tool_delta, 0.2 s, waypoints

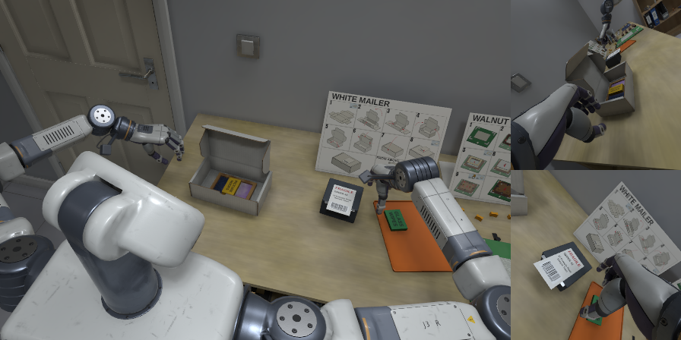R 338 785 658, 0 100 0, -4 0 100, 56, tips 15 -2 125, 15 95 125, 6 43 74, -10 41 66, -21 39 59. L -237 788 795, 38 93 3, -92 38 -8, 30, tips 15 -24 124, 21 -69 126, 4 -70 125, -13 -70 122, -27 -72 109. Base. Camera 894, 1 72 69, 100 -2 0

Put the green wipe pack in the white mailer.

R451497517500499498501t500500500i500500500m500500499r500500500l500500500 L500500500500500500499t500500500i500500500m500500500r500500500l500500500 B500500500
